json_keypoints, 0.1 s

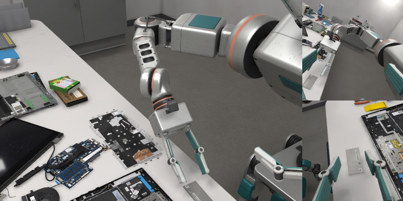R 581 -77 56, 6 76 -65, 100 -8 0, 58. L 505 108 275, -8 -99 -7, -96 6 27, 144. Camera 989 398 662, -44 -73 -53, -85 53 -2
{"right": {"points": [573.1, -167.9, 133.2, 542.0, -73.3, 55.9, 619.3, -79.8, 55.6]}, "left": {"points": [514.4, 226.9, 282.8, 426.4, 112.1, 296.6, 584.0, 103.0, 252.4]}}

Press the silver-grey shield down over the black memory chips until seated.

{"right": {"points": [572.8, -166.5, 131.4, 540.5, -71.9, 54.6, 617.9, -77.4, 54.3]}, "left": {"points": [514.1, 226.8, 282.9, 426.1, 112.0, 296.8, 583.8, 102.9, 252.6]}}
